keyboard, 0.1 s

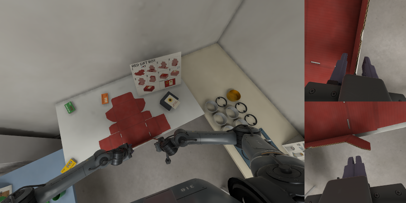R 45 842 16, -22 97 10, 91 17 39, 5. L -155 891 -18, 19 96 18, 39 10 -91, 35. Base. Camera 965, 0 93 36, 100 0 0

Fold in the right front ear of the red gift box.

R> z3 L> f3 w1 x6
